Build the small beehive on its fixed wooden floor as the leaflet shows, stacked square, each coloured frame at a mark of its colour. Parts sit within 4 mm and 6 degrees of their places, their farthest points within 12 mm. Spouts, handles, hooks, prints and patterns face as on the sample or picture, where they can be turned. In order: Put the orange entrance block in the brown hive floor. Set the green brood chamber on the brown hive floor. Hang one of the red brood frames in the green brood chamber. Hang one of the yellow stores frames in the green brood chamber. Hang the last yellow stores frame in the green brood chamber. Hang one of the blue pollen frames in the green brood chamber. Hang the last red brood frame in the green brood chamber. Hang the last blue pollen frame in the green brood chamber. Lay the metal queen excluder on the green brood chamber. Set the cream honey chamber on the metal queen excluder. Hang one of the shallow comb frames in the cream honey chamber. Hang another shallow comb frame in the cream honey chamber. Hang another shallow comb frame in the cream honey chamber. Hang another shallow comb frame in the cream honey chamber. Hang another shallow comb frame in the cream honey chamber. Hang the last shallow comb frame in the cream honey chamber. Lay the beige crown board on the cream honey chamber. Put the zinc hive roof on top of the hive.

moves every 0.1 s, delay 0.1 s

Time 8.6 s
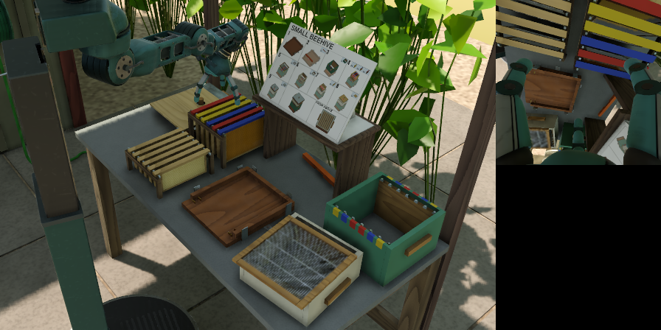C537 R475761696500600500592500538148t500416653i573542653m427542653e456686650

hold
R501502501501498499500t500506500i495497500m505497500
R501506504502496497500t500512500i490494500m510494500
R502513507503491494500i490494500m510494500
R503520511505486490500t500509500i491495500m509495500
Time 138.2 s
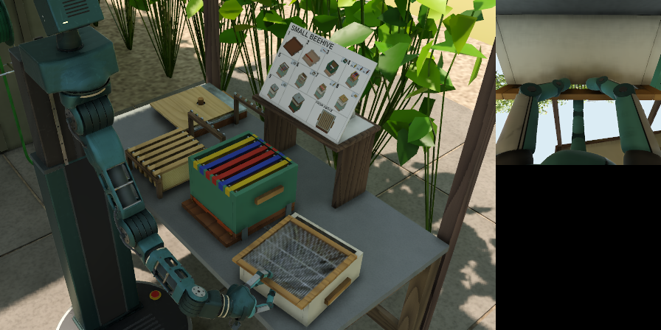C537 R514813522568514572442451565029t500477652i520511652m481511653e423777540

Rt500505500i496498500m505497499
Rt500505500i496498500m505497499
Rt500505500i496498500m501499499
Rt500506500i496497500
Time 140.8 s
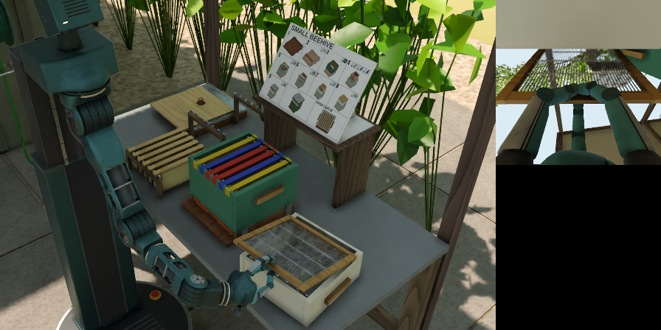C537 R515796524569502573438450560003t500495651i505503650m484509654e422779542

R504464505514499488500m541476461
R503470503513499488500t500530477
R502476502511500489500i466480466m543475459
R501484502508500492500
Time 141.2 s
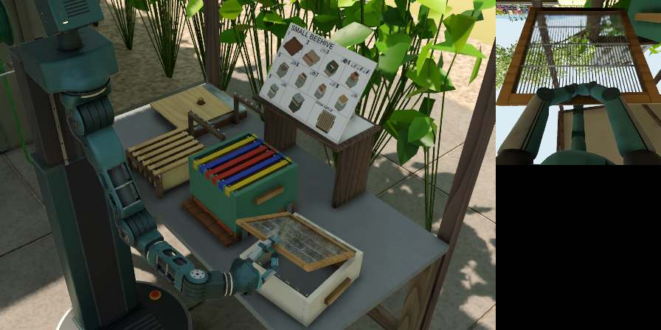C537 R517781526567480572430451552004t500495651i505503650m482510655e422779543

R500490501506500495500
hold
hold
R499498501502500498500
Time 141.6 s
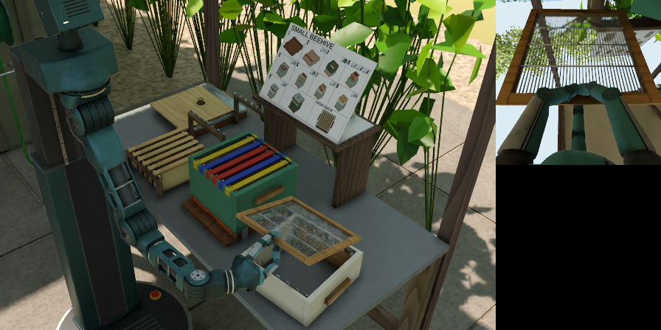C537 R518776526565471570427452548004t500495651i505503649m482510655e422779543

hold
hold
hold
hold
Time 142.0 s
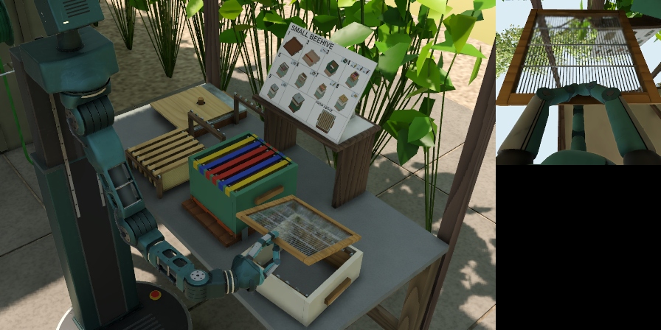C537 R518776526565470569426452548004t500495651i505503649m482510655e422779543

hold
hold
R499498501
R499498501502500498500
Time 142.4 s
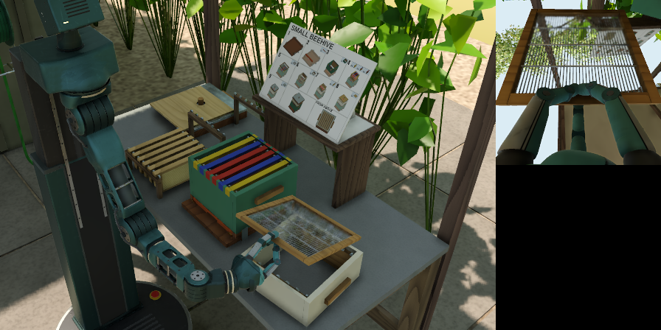C537 R518776526565470569427452548004t500495651i505503649m482510655e422779543

hold
hold
R500494501
R499488503502501499500
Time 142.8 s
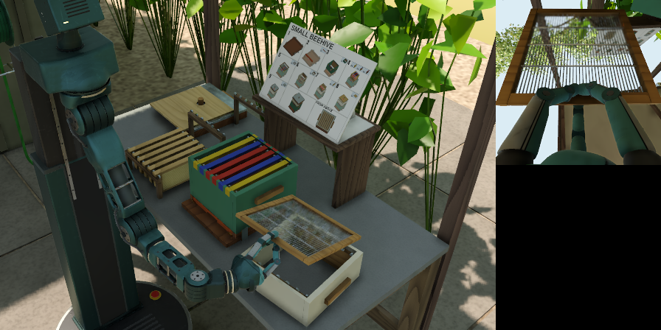C537 R518776526565469569426452548004t500495651i505503649m482510655e422779543

R499481509503503498500
R498478515504504497500
R498478522504505496500
R498482527505507496500
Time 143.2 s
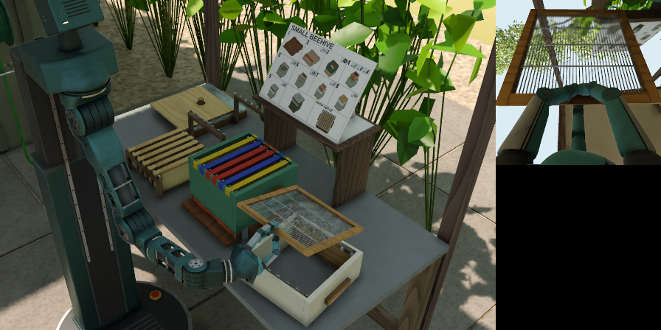C537 R517768530568466566428452550004t500495651i505503649m482510655e420781547

R498492529505507495500
R498500527504507494500
R498505519503505495500
R499506511503503496500
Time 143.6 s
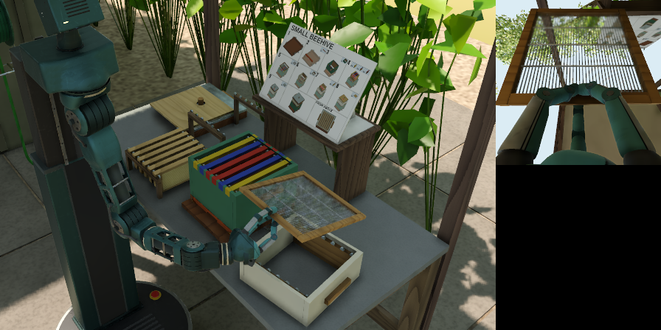C537 R517766541572461557431454555004t500495651i505503649m482510655e413786558

R500503504
hold
hold
hold
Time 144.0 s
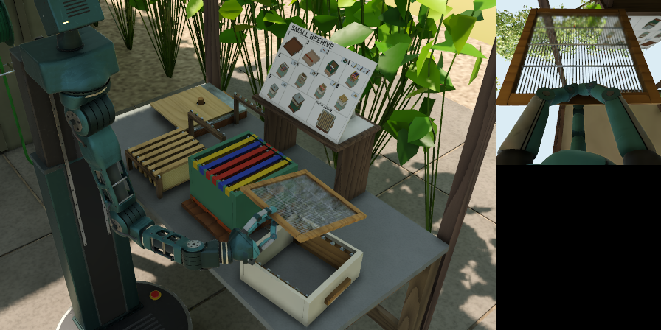C537 R517768543572459556431454556004t500495651i505503649m482510655e411787561

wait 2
B494500500
B484500501
R498498502 B471500502
B460500502
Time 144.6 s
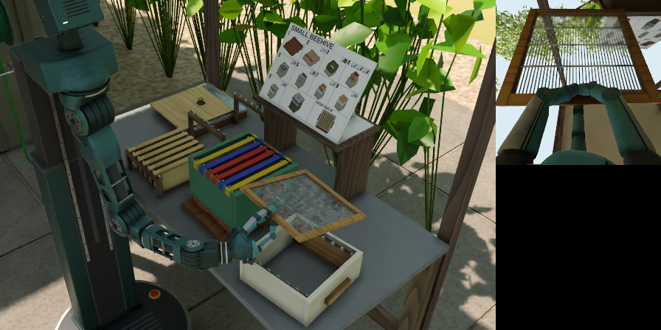C537 R516769544572459556431454555004t500495651i505503649m482510655e409787563

B450500502
B443500503
B437500504
B432500505
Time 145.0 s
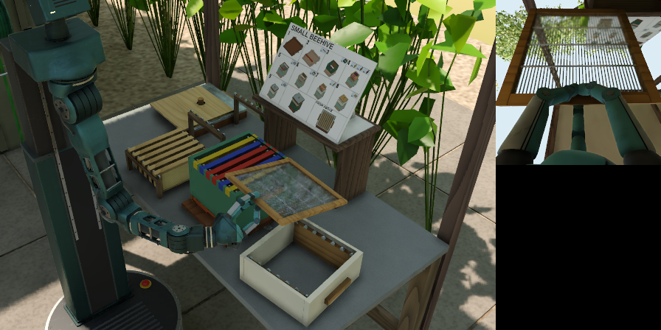C537 R504768561572459556430454555004t500495651i505503649m482510655e398787578

B430500505
B430500505
B433500504
B438500504
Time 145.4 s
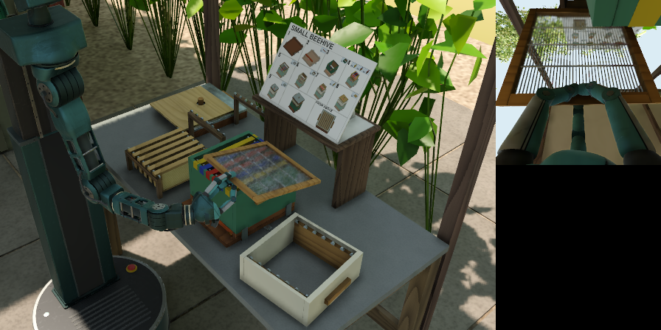C537 R487768585571459557429454554004t500495651i505503649m482510655e380787601

B445500504
B454500504
B463500503
B475500502
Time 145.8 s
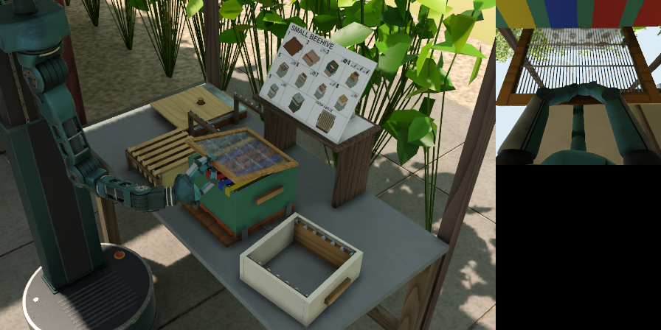C537 R472768605570459558429454553004t500495651i505503649m482510655e365787619

B487500501
hold
hold
hold
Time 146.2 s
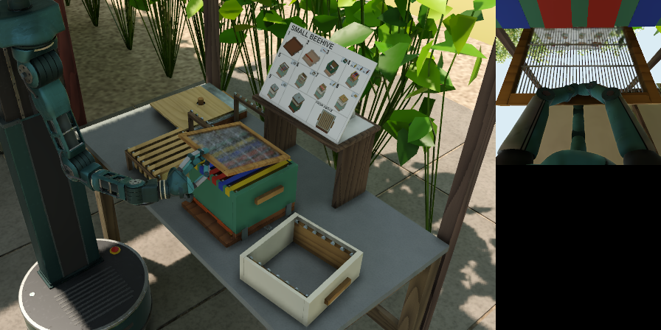C537 R468768611570459558429454553004t500495651i505503649m482510655e361787625

hold
hold
R499501501
R499505500
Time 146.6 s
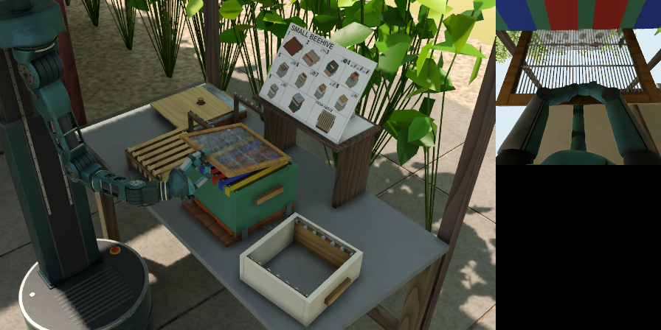C537 R468768610570459558429454553004t500495651i505503649m482510655e361787624

R499511501501500498500
R498516502
R498521502
R498523501501500498500
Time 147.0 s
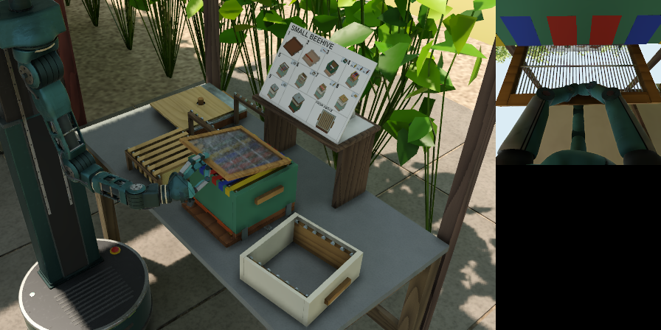C537 R468773611570458558428455553004t500495651i505503649m482510655e361787625

R497524500
R497523499
R497522499
R498519499500500499500m542476461
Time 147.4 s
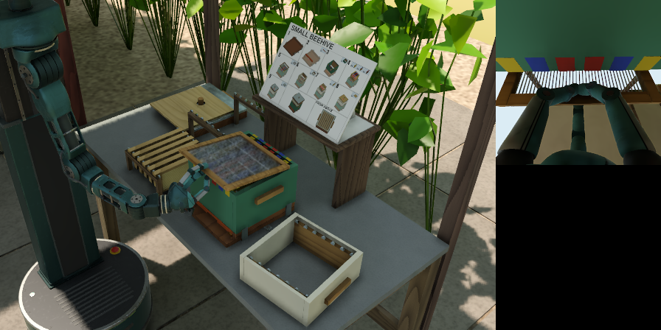C537 R467783611569458558428455553004t500495651i505503649m483510655e361787624

R499515500
R499511500500500500500
R500507500
R500504500499500501500t500530477i466481467m541477463
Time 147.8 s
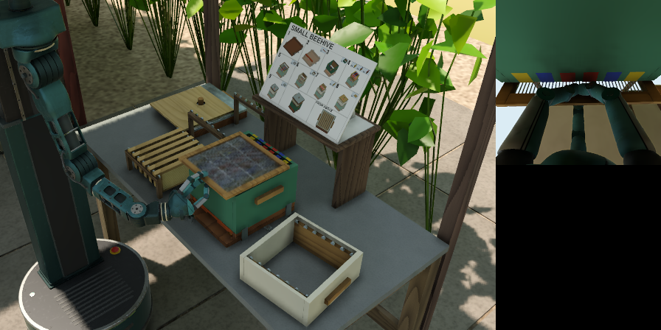C537 R466790610569457558428456553003t500495651i505503650m484509654e363786623

R500503500499500501500t500520485i475486478m533481473
Rt500500496i496497495m515491490
Rt500486501i512507502m500500498
Rt500485502i513508503m498501498
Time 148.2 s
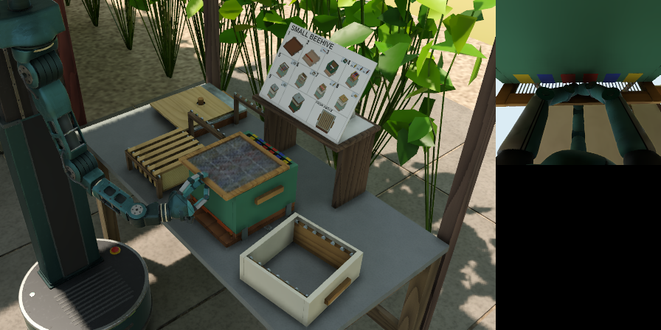C537 R466790610569458559428456553005t500494651i505503649m483510654e363786623

Ri513508504
hold
Ri503502501
R499501500m503498498
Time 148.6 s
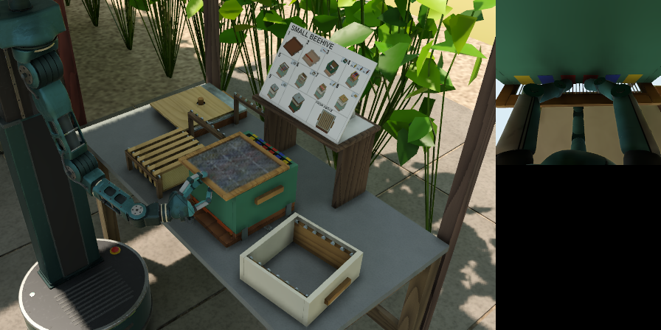C537 R466791610569458559428456553027t500480652i518510652m479512653e363786623

Rm504498498
Rm505497498
hold
Rm506497498
Rt500497500i502501500m503498498
Rt500491500i507504500m498501498
R499500499t500488500i510506500m494504498
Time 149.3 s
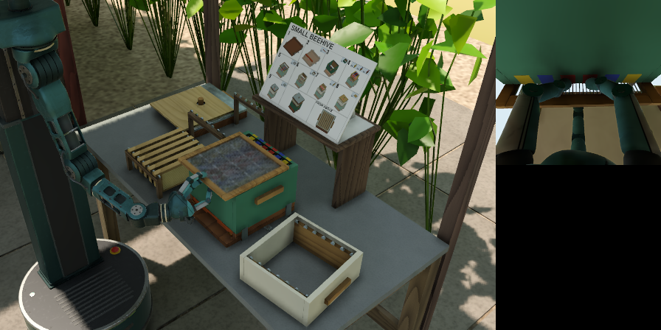C537 R466791610569458559428456553030t500477653i519511653m479512653e363786623

R496499496t500489500m493504499
R492498493t500492500m493504500
R486498489t500498500m496502501
R482497487499500501500
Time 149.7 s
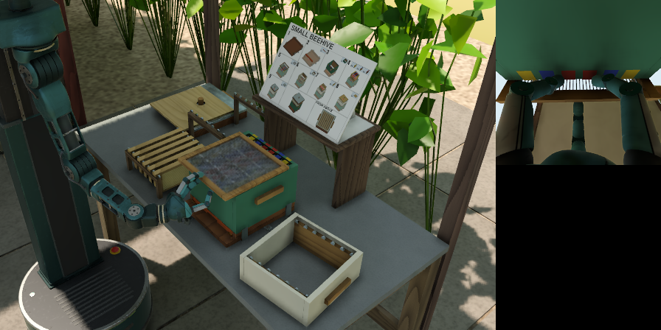C537 R464791608569459559428455553050t500465652i529516653m472516651e362787623

R482493487497500504500t500501500m500500501
R485490490495501507500t500501500
R491486495493501510500
R496485500491501511500
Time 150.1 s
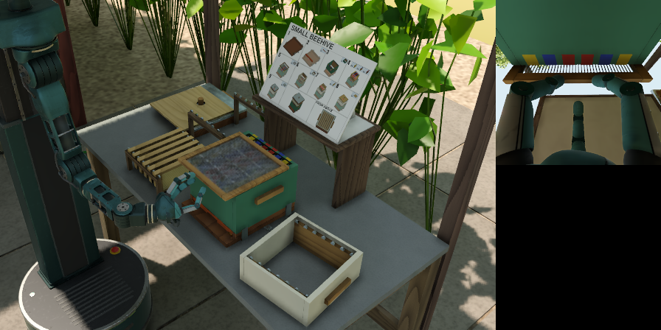C537 R457788604573467560432453556051t500466652i529517653m471517652e357788624

R502486503492501509500
R505491505495501507500
R508495507497501504500
R510497508
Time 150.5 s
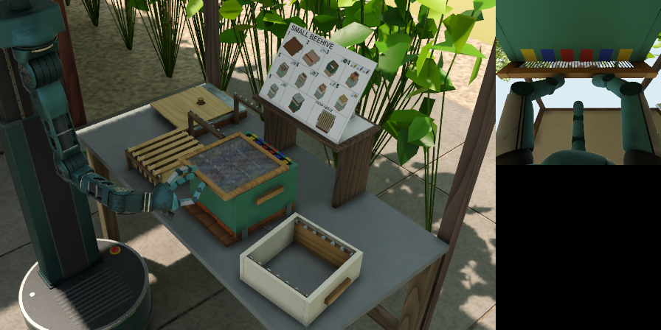C537 R458784605577482561439451562050t500467652i529517653m471517652e355788626

R511499509
R512500509
R511500509
R510500508
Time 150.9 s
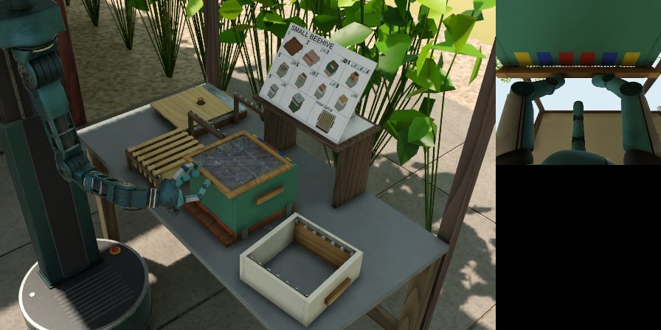C537 R462783608577483561439451563050t500467652i529517652m471517652e356788626

R508500507
R506500505
R504500503
R503500502
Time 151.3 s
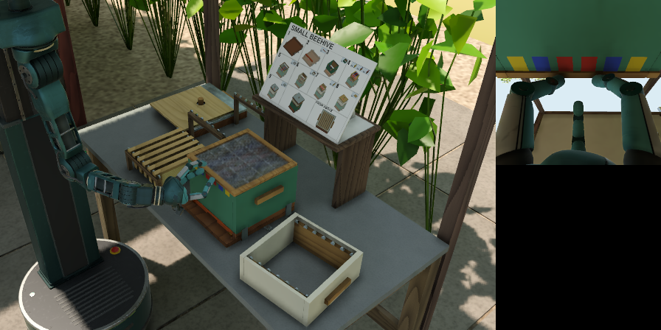C537 R465783611577483561439451563050t500467652i529517653m471517652e357788626

hold
hold
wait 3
R501501499
hold
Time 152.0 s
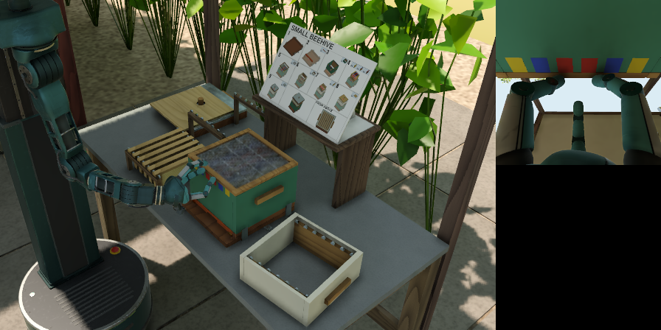C537 R466783611577483561439451563050t500467652i529517653m471517652e358788626

hold
hold
R496497497
R493495493499500501500
R488496485497500505500
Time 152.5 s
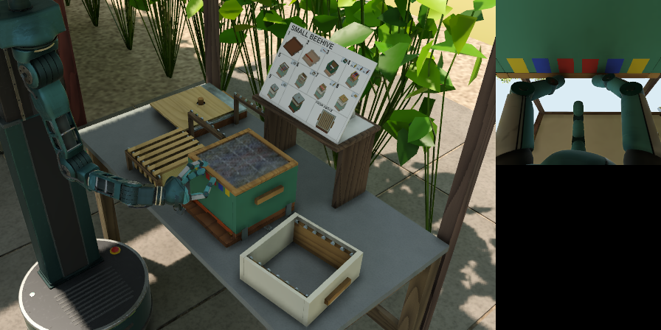C537 R466783611577483561439451563050t500467652i529517653m471517652e358788626

R485497477494500508500t500497500i503501500m498501500
R482500466491501513500t500492500i507504500m493504500
R481504460488501518500t500492500i507504500
R481509455485502522500
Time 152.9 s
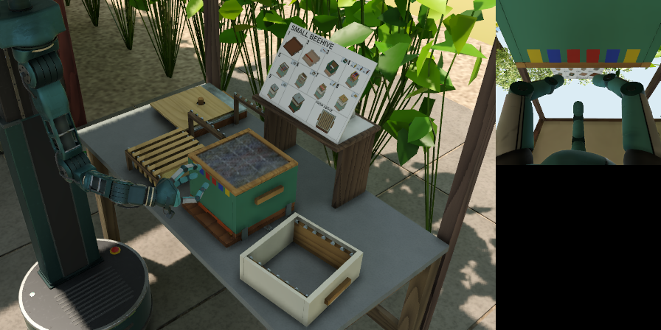C537 R460782602579496561445450567055t500464652i531518653m469518652e358787623

R482512453484502524500
R483512453483503524500
R484512453483503525500
R484513453483503525500
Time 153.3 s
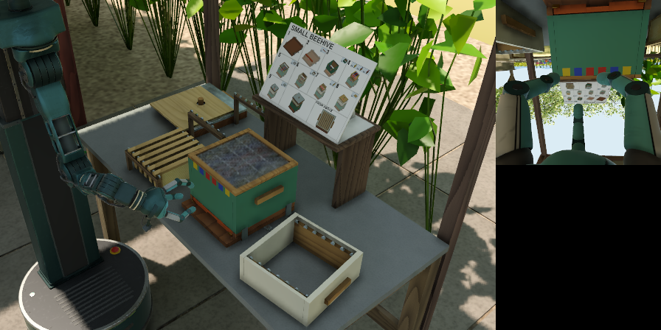C537 R452788582576535555465451579066t500458652i536521653m464521652e363784612

R483513453483503525500
R483513454483503525500
R484513454482503526500
R485514454482503526500
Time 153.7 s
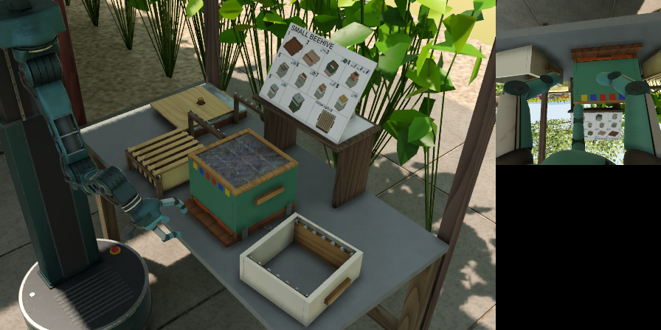C537 R444794562559570540484462591067t500458652i536521653m464521652e371777602

R485514456483503525500
R486512461485503522500
R489510468486502519500
R492507477490501514500
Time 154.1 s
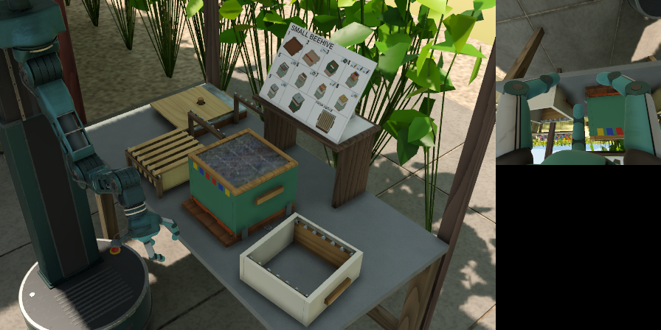C537 R436800544531593519499480598067t500458652i536521653m464521652e379770596

R495505486493501509500
R498502493
hold
hold
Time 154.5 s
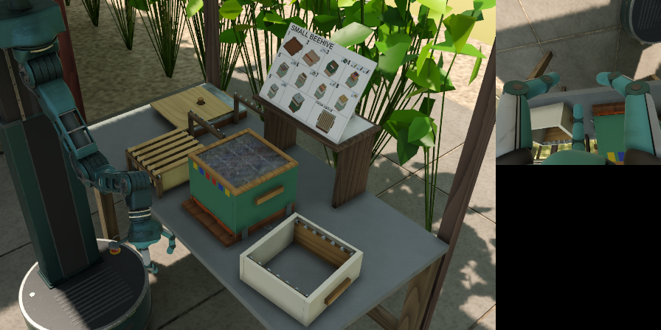C537 R434803537517598509502490600067t500458652i536521653m464521652e382768594

hold
B503500502
B511500508
B524500516
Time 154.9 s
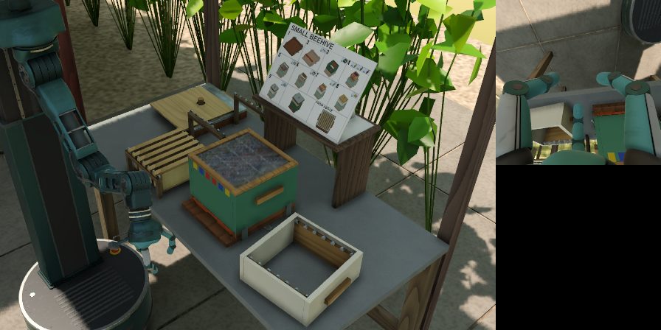C537 R434802536518598509502491600067t500458652i536521653m464521652e382768594

B537501525
R504503498 B548501532
B557502538
B563502542
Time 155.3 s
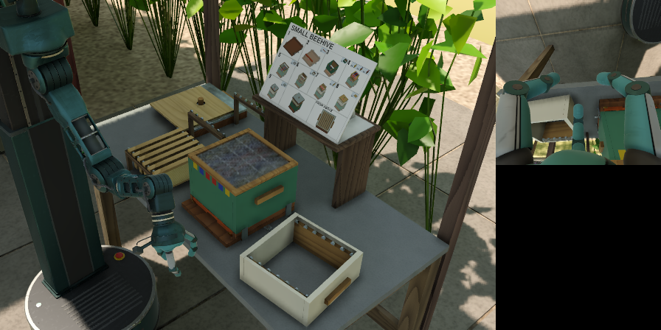C537 R453802532517598510495491599067t500458652i536521653m464521652e395768588

B566503545
B568503545
B567503544
B563502540
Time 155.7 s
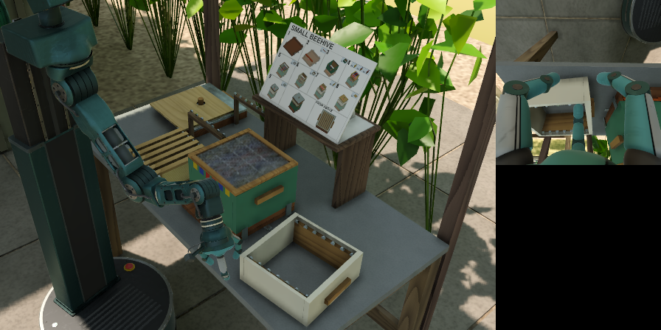C537 R487802530516598512482491598067t500458652i536521653m464521652e421768577

B555502536
B546501530
B535501524
B524501515
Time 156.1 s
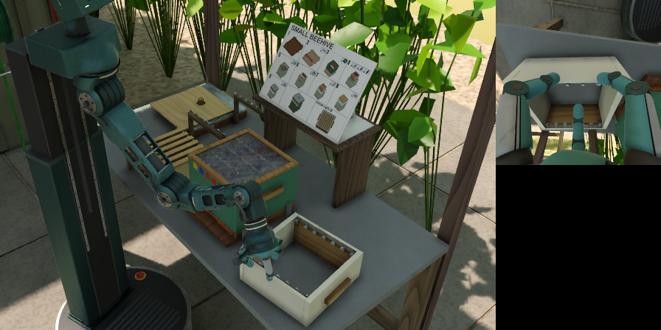C537 R514803529514598514472490596067t500458652i536521653m464521652e445768570

R497498500 B511500508
hold
hold
hold
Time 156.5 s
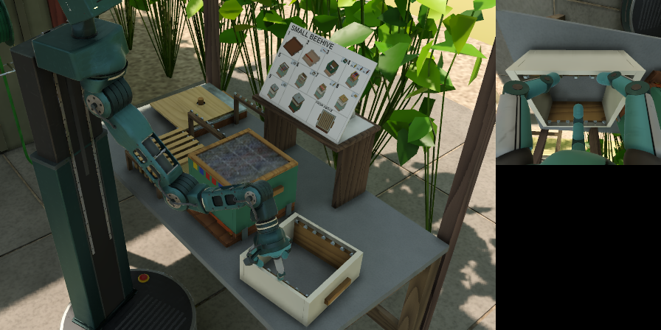C537 R519803530514598514470491595067t500458652i536521653m464521652e451768568

hold
hold
hold
hold
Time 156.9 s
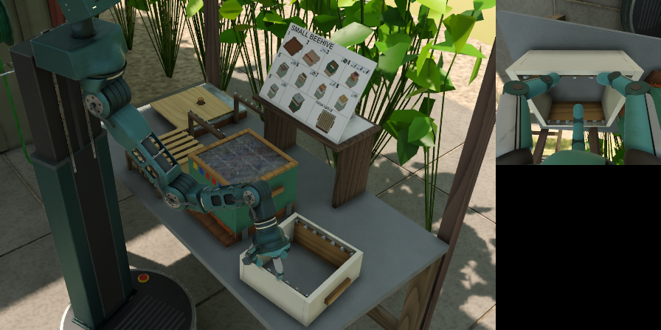C537 R518803530514598514470491595067t500458652i536521653m464521652e451768569

hold
R500502499
R502507497
R502514496
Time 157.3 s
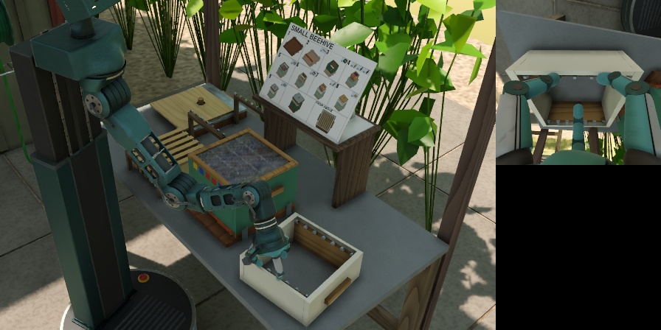C537 R518803530514598514470491595067t500458652i536521653m464521652e451768568

R502520496
R501527496501500499500
R500531497503500498500
R500534499503500498500
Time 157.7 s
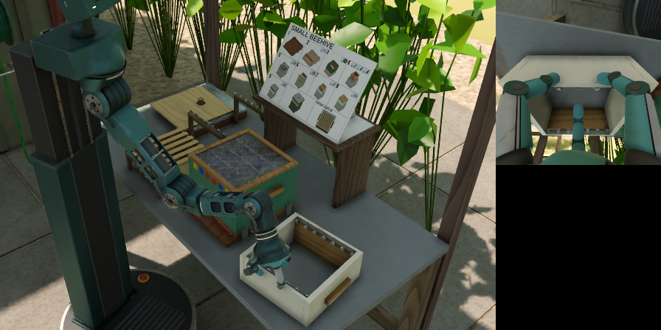C537 R519812528514598515470490595067t500458652i536521653m464521652e450768568

R500534499503501497500
R499532499502501497500
R499528500502500498500t500503500i497498500m502499500
R500521500501500498500i495497499m505497499
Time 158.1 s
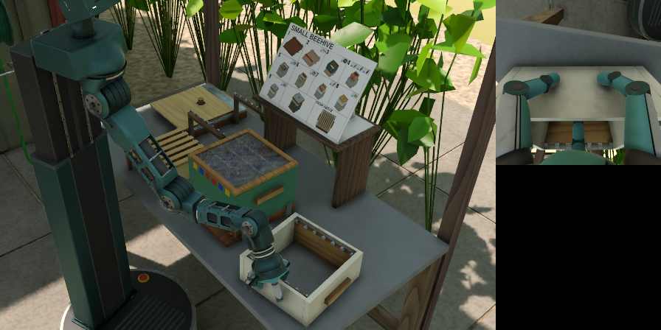C537 R519826528518597519470487595067t500458652i536521653m464521652e447770568

R500516500t500515496i481489494m519489494
R499511500t500503500i498499500m503498500
R500506500t500510498i488493497m511494497
R500502499t500518494i478487490m520489491
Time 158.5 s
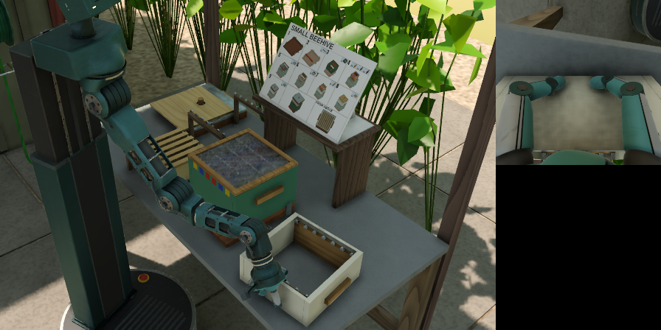C537 R519832528519596520470486594046t500467651i527516651m474515650e447771568

Rt500532485i463479476m535480477
R499499498t500528485i463479474m534480476
R500499498t500522489i466480476m537479475
R500499499t500516492i471483479
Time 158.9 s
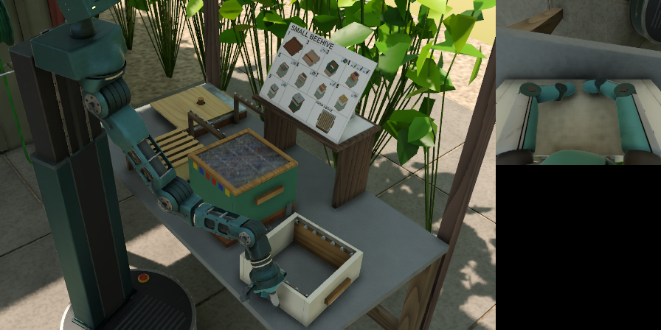C537 R518833527518596519470487594022t500488643i514508646m474515651e446771568

R500499498501500499500t500512495i474485481m540477473
R499499498m541476472
R499500498
R499500498t500509494
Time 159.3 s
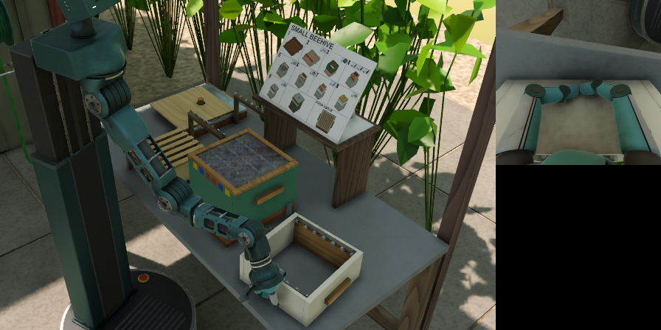C537 R517832526518596519470487594018t500492644i510506646m473516652e446771567

Rm542476471
hold
R499500498
hold
R499497497
R499493497
R498485497502501498500
R498476496503501497500
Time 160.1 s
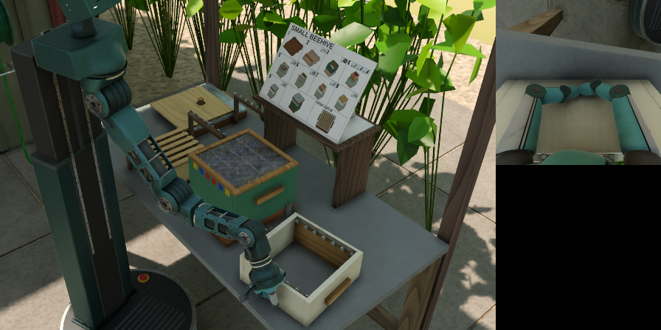C537 R517832526517597520470486594016t500493643i509505646m472516652e446771567

R499467497503500496500
R500462497504500494500
R501463499505500493500m543475469
R498463497506501494500
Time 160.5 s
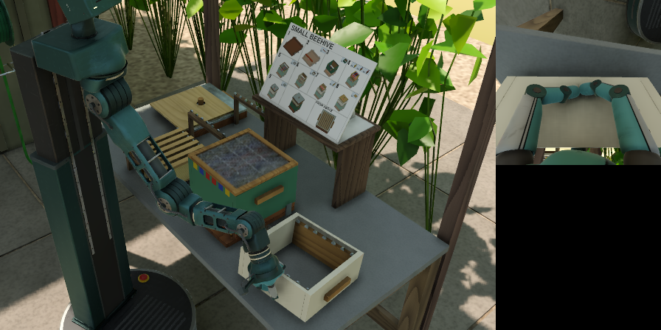C537 R516822525518596520469486594017t500494643i509505646m471517653e445771567

R499470497
R500477498
R499488500506500494500
Ri479488482
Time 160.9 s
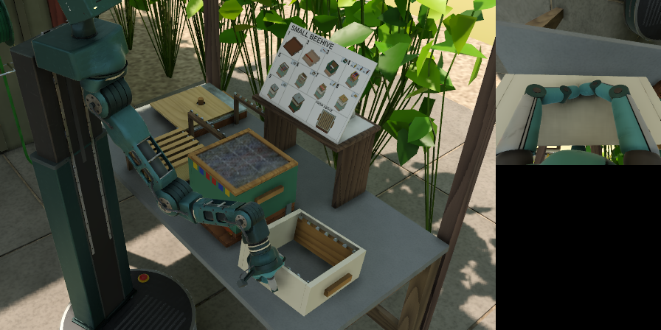C537 R516814524518596520470486594017t500493642i509505646m471517653e446770566

R500493500
hold
hold
R499493501505502494500
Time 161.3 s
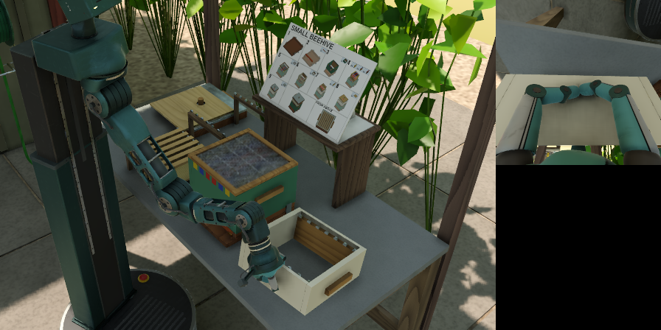C537 R516814524519596521470485594017t500493642i509505646m471517653e446770565

R500491502506504493500
R502489504507507493500
R504488504507510492500
R507488504507514492500
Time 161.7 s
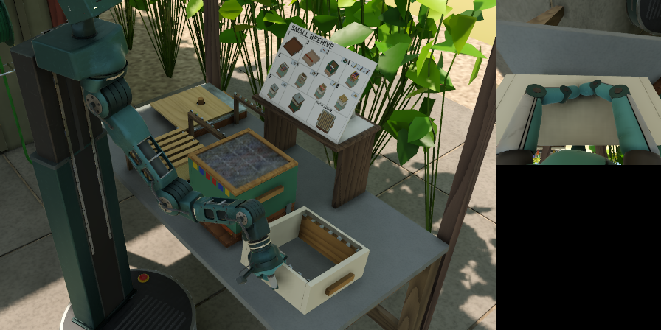C537 R517812525521596520476485596017t500494642i509505646m471517653e447770566

R510489505507516491500
R513491505509517489500
R514493504509517488500
R513494503508515487500
